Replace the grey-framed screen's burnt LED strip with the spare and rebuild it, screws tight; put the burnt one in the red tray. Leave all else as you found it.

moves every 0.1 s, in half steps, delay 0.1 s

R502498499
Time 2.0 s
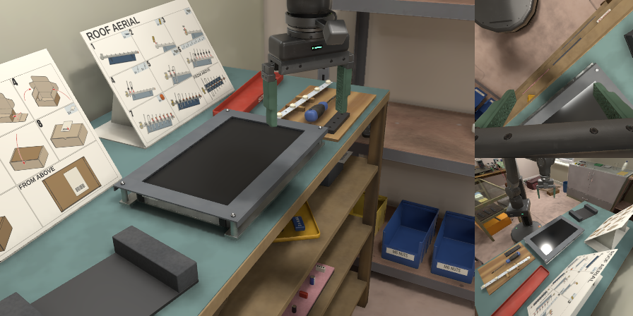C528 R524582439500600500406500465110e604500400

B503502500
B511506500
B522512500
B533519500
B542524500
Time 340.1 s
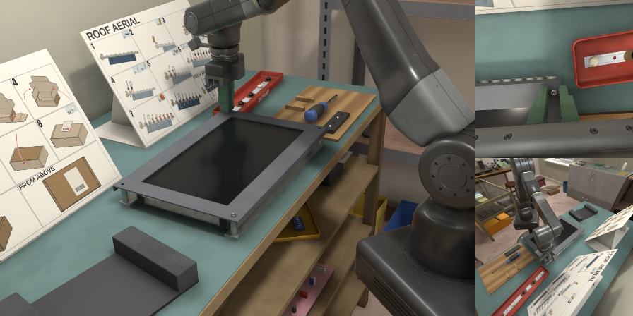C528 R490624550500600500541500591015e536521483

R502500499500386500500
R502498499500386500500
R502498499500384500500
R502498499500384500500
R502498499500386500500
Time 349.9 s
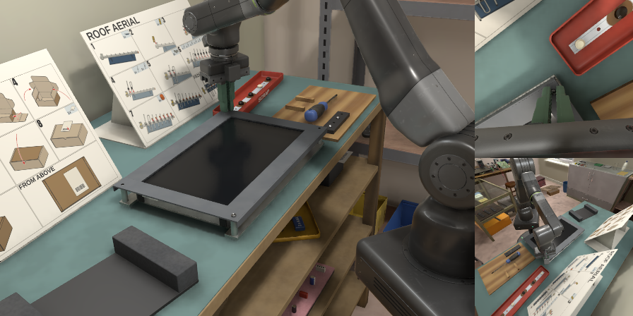C528 R490624550501600500585500553007e536521483

hold
R502498499501548502500
R502498499501596502500
R502498499500614500500
R502498499498614501500
R502498499500614500500
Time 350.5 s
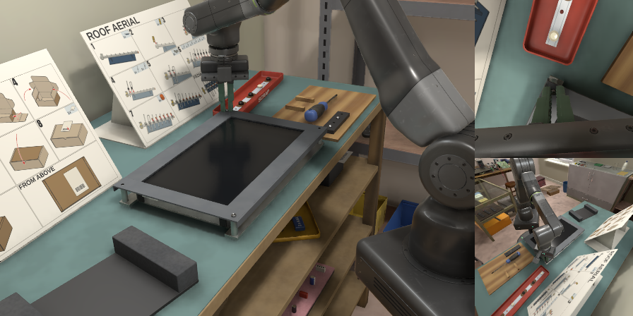C528 R490624550500600500600500499007e536521483

R502498499500616500500
R502498499500616500500
R502498499500616500500
R504498498500614500500
R504498498500614500500
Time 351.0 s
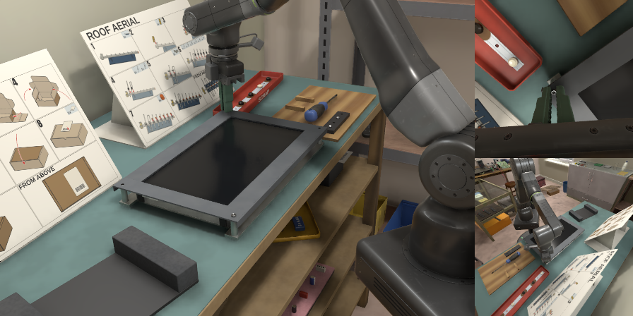C528 R490624550500600500537500407007e536521483

R504498498500616500500
R504498498500616500500
R504498498500616500500
R504498498500614500500
R504498498500614500500
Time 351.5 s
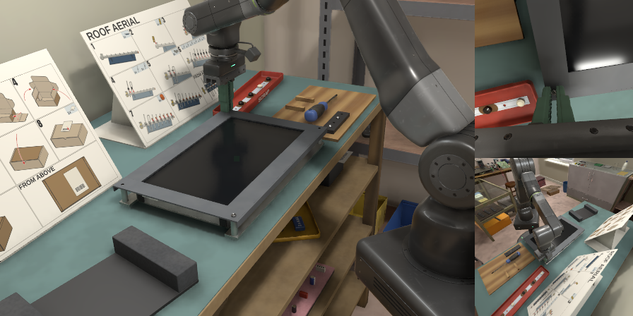C528 R490624550500600500435500424007e536521483

R504498498500616500500
R504498498500616500500
R504498498500616500500
R504498498500616500500
R502498499500614500500
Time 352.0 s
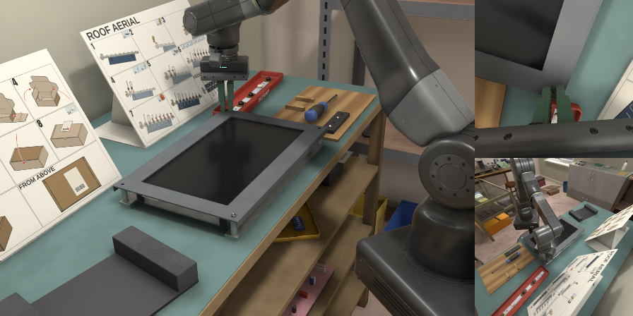C528 R490624550500600500402500522007e536521483

R502498499500614500500
R502498499500616500500
R502498499500616500500
R502498499500616500500
R502498499501616502500
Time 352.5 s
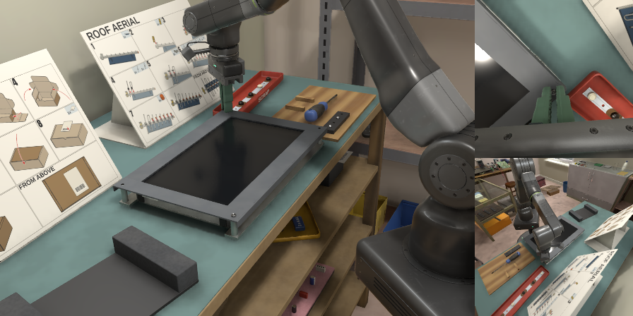C528 R490624550500600500463500593007e536521483

R502498499501612502500
R502498499500592500500
R502498499500568500500
R502498499500538500500
hold
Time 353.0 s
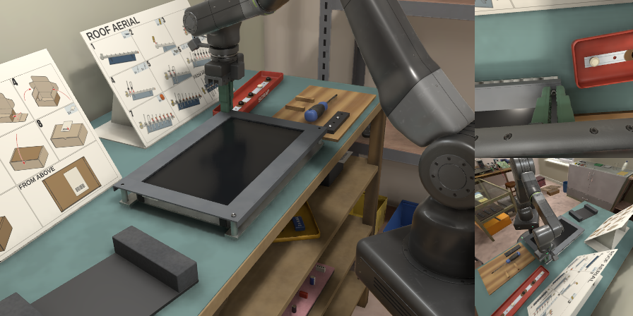C528 R490624550500600500552500585007e536521483

hold
R504498498500502500510
R504498498500502500508
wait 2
R504498498500500500500
hold
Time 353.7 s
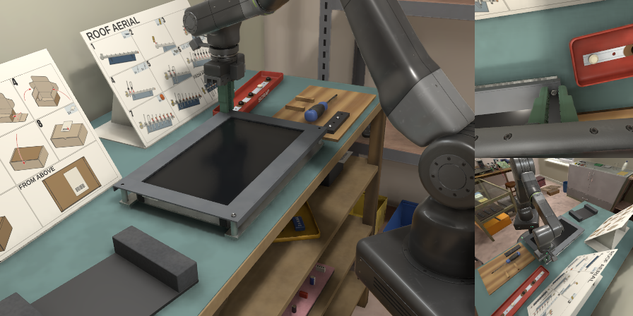C528 R490624550500600500554500584013e536521483

hold
hold
R504478500500494500500
R511458499500482500500
R537458496501448502500
R562472496501412502500
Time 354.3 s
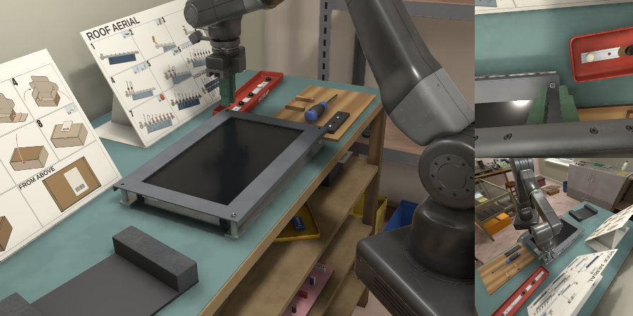C528 R491619550500600500544500590015e538519482

R580486496500394500500
R585494498499388498500
R587498497500388500500
R586498495500388500500
R588498494502388499500
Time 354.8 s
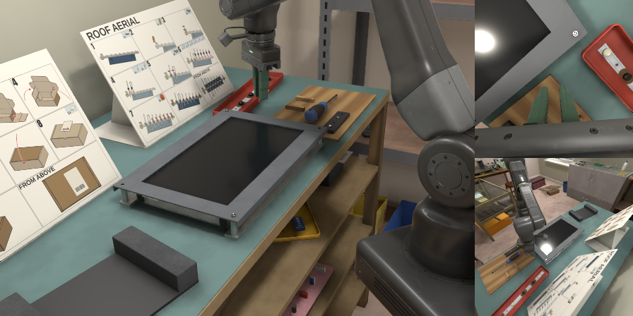C528 R511616549500600500458500591015e550511479

R587498497502388499500
R587498497500386500500
R586498495499386498500
R586498495502388499500
R584500496502388499500
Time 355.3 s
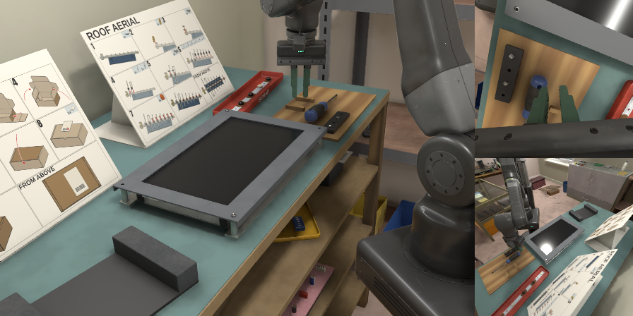C528 R536616548500600500400500497015e561506476

R581508495499388498500
R575516496499390498500
R562528496502402499500
R546538496502422499500
R525534496499454498500
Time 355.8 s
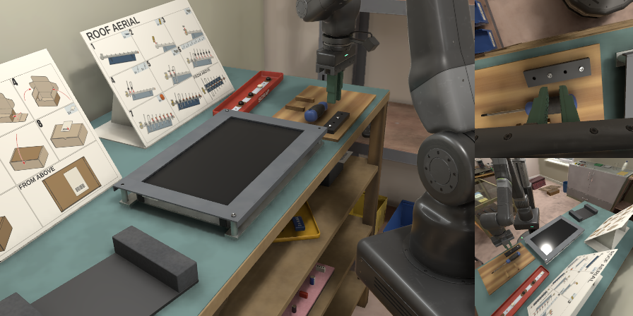C528 R556621548499600500446500416015e569504476

R508522498500482500500
R502510499
hold
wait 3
R499500498
R498500496
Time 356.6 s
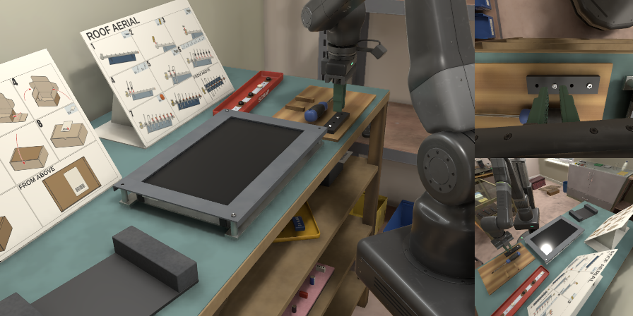C528 R558625548499600500458500409015e569506479

hold
R499498498
hold
hold
R501512497
R501526497
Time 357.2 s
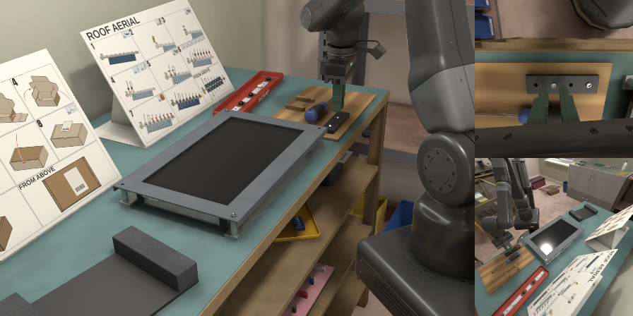C528 R557626548499600500458500409015e569506479

R502526499
R502516499
R501508497
hold
hold
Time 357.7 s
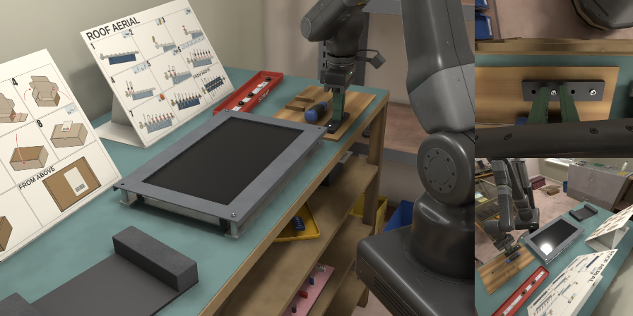C528 R557631547500600500458500409015e568507482

R502498499500500500497
hold
hold
R499498498500500500497
hold
R501498497502500499497
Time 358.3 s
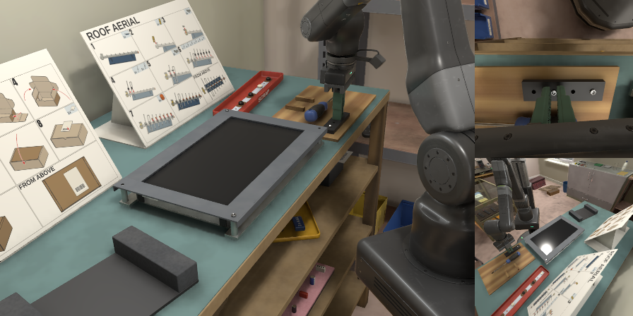C528 R557631547500600500458499409008e568508482

hold
R499498498500500500500
hold
R502500499
hold
hold
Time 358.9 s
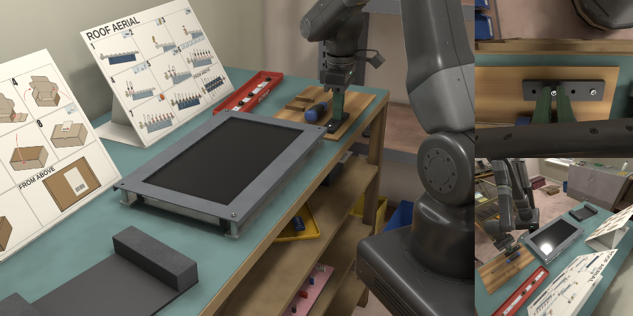C528 R558631548500600500458500409007e567507482

hold
R499482498
R498464496500498500500
R487452489500486500500
R473450480500472500500
R449446464500450500500
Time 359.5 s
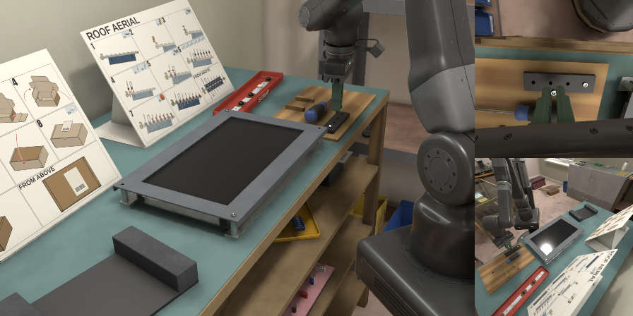C528 R556623546500600500465500406007e569505478

R426448447500430500500
R410466435500422500500
R406486430500422500500
R403498429500424500500
R401500430498424501500
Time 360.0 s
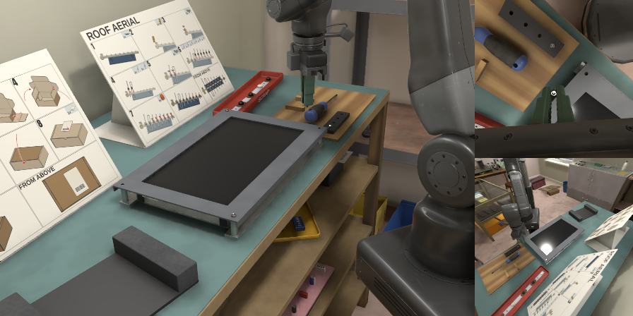C528 R534614531501600500530500405007e566501464

R401500430498424501500
R401500430499424503500
R401498430499424503500
R402498432501424502500
R404500431500424500500
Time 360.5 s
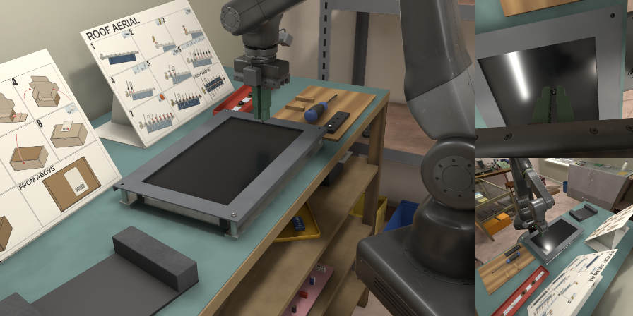C528 R507614512500600500585500448007e557501457

R401500430498424501500
R401500430498424501500
R402500432499424503500
R402500432499424503500
R402500432498424501500
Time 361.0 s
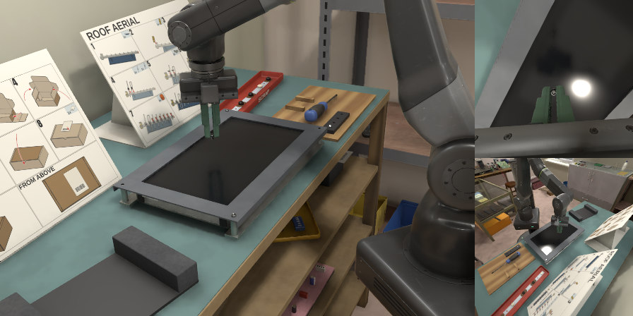C528 R480615493500600500598500518007e546504451

R404500431500424500500
R404500431501424502500
R404498431499424503500
R406498435498426501500
R420504443498434501500
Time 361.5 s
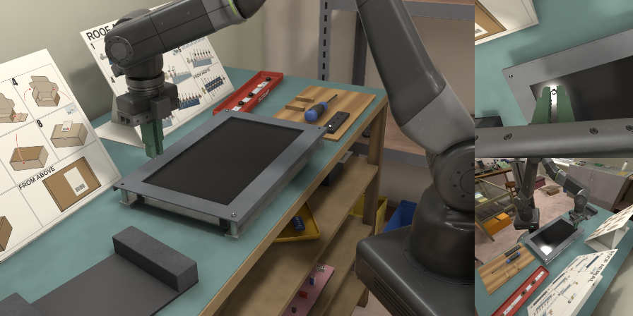C528 R453615474500600500562500578007e531511445

R437512454498446501500
R462512471499464503500
R481510485501480502500
R495504496
hold
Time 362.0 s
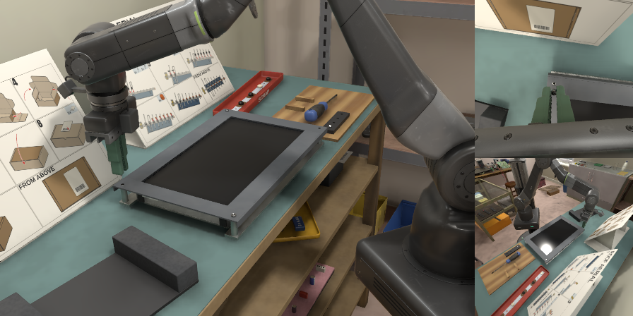C528 R440617465500600500529500596007e520518441

R503500501
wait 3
R503498501
hold
R503498501
hold
hold
R503512501
